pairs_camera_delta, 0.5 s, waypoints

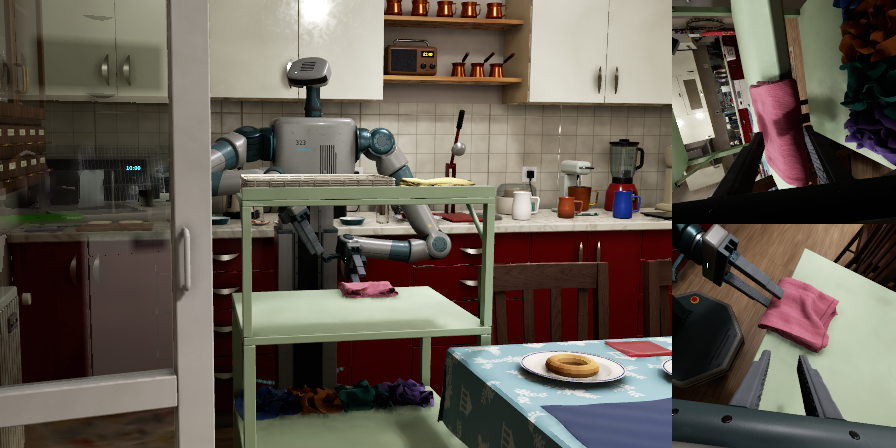R -63 81 2374, 49 85 21, 42 -1 -91, 40. L 82 194 2488, 17 45 -88, -7 89 44, 58. Base. Camera 1301, 1 -99 -12

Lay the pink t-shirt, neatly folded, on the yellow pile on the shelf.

R: position x=+0 y=+0 z=+0 | L: position x=+1 y=+2 z=-5 rotation rx=+0.1 ry=+0.5 rz=+0.1 grip=-8 | base forward=+0 left=+0 turn_left=+0.0
